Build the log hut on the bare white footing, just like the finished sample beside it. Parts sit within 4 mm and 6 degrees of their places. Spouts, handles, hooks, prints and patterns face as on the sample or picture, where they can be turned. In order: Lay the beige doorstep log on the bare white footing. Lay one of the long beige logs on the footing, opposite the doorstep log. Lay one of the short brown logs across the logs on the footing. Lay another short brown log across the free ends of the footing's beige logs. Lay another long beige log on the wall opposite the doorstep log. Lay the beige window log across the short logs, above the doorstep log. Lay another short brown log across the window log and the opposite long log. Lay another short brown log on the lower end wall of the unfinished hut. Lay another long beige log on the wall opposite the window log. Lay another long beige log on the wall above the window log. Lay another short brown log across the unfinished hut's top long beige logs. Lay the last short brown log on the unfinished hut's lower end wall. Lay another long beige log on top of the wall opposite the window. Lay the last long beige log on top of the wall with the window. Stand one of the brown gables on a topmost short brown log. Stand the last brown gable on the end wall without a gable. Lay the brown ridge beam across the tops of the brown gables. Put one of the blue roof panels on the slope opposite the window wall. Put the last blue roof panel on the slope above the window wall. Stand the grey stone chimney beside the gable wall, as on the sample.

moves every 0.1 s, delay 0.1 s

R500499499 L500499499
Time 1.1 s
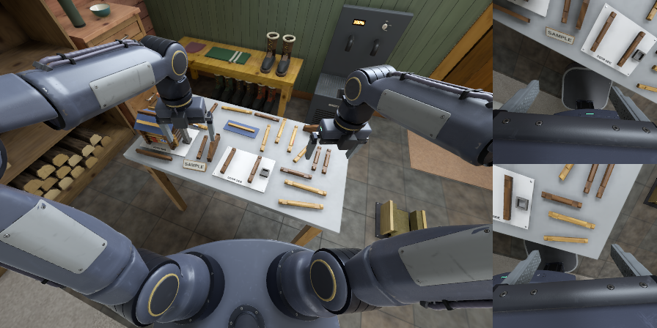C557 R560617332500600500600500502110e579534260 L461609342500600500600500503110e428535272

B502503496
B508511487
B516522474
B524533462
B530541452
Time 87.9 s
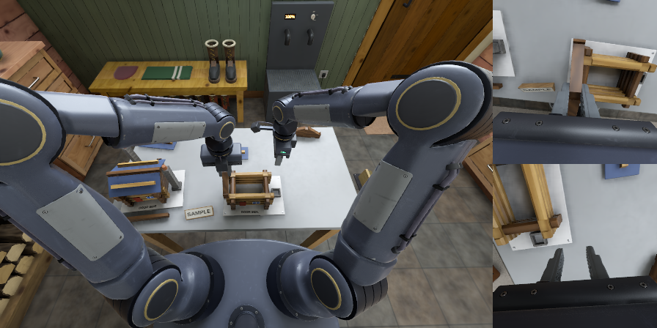C557 R532647355500600499505501600034e564544300 L487638328500600500600500504016e440536284

R533503544501503500500 L504507497
R533504544
R533505544501502499500
R533505544500503499500
R532506542500503500500
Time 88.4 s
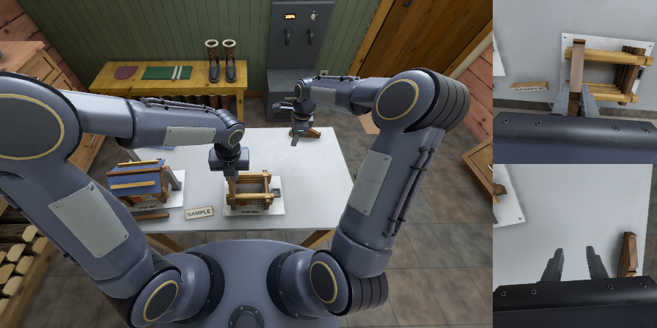C557 R550649379500600500509500600034e567556313 L488641327500600500600500503016e441536285

R532507542501502500500
R531508541501502500500
R528508538501502500500
R520508528
R511506516501501499500
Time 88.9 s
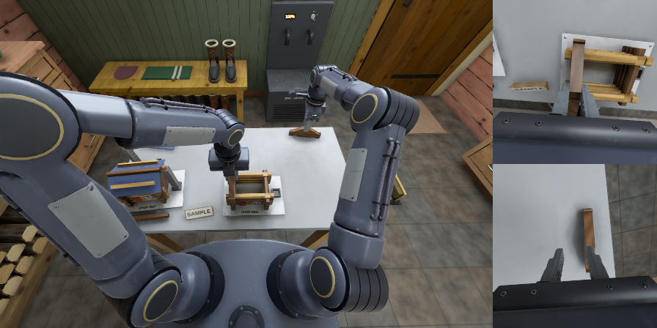C557 R567654400499600499513501599034e569574326 L488641327500600500600500503016e440536284

R505503507
hold
hold
hold
hold
hold
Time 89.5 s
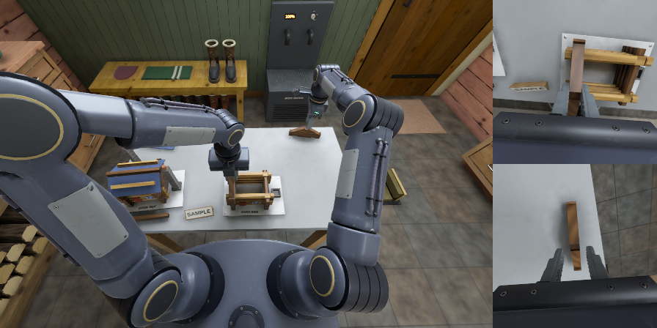C557 R569656403500600500513500599034e569576327 L488641327500600500600500503016e440536284

R499499499
hold
R499499499
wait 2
R499507499 L500503499
R499515499 L500507499
R500519499 L499508499
R500518499 L499507499
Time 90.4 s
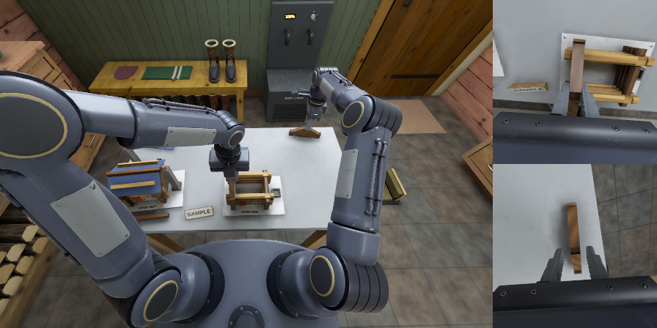C557 R568660403500600500513500599034e569579328 L488643327500600500600500503016e441537286

R500513499 L500505499
R499508499 L500504499
hold
R500500499
R500499499500500500465 L499499499500501500521
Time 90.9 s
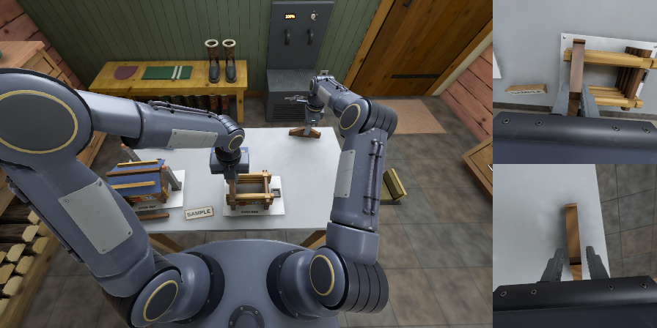C557 R568666403500600500513500599034e569580329 L488645327500600500600500503016e442537287

hold
L500499499
hold
hold
hold
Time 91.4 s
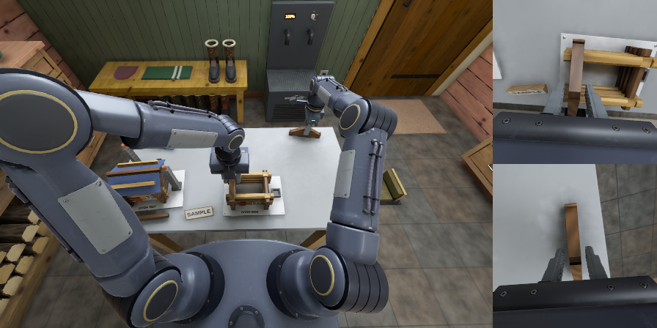C557 R568666403500600500513500599018e569581329 L488645327500600500600500502037e442537287

hold
hold
R500498499 L499498499
R498492497501501500500 L499492499
R496485494501503500500 L499483499500499500500
R489478484500508500500 L494472497500497500500
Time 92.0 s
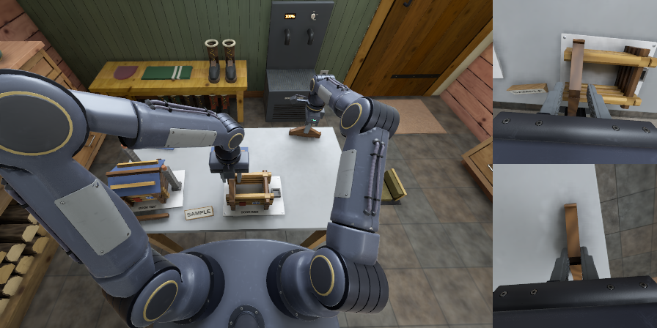C557 R568663402500600501515499599016e569577328 L488642327500600500600500503037e441537285

R483475474499513500500 L486465495499494500500
R478474467500517500500 L474467492497488499500
R477477465500518500500 L464475489496483499500
R476480464500518500500 L459483488496481499500
R476483465499518500500 L459488488496481499489
